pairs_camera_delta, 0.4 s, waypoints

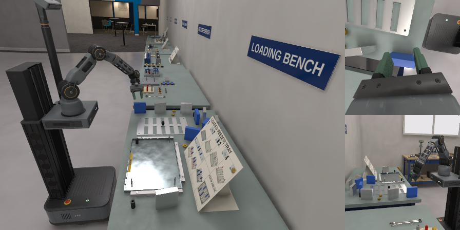R -284 -145 1549, 17 98 6, -90 18 -40, 50. Base. Camera 779, 4 -88 -47

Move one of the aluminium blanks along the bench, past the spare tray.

position x=+1 y=+1 z=-1 rotation rx=+0.0 ry=+0.1 rz=+0.1 | base forward=+59 left=-3 turn_left=-5.3
